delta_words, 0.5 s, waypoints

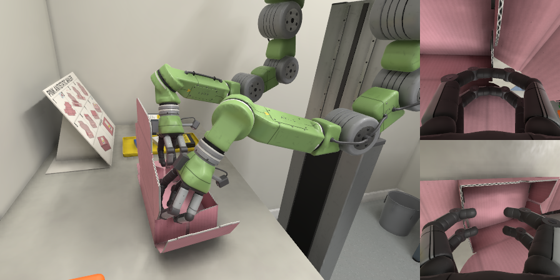R -88 332 570, 12 91 -39, 38 -40 -83, 42, tips 19 -28 130, 18 30 130, -18 30 131, -18 -29 131. L -76 334 378, -53 82 -22, 39 0 -92, 0, tips 19 6 129, 18 -3 129, -18 -5 131, -18 5 130. Base. Camera 410, 3 39 92, 100 -7 0

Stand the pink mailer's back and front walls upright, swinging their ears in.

R left 10 down 17 near 5 tipright 3 open 6t500494503i500500501m500500500r500500500 L right 1 down 12 near 1 tipaway 0 open 1t499482485i500528476m500529474r500471474 B500500500
